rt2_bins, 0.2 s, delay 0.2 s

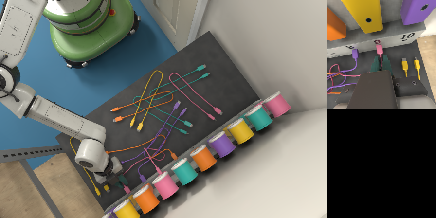R 927 -271 39, 63 0 -78, -1 -100 0, 11. Base. Camera 877 -49 1124, -8 6 -100, 58 81 0

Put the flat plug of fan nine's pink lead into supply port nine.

0 125 128 134 128 128 128 197 128 128 128
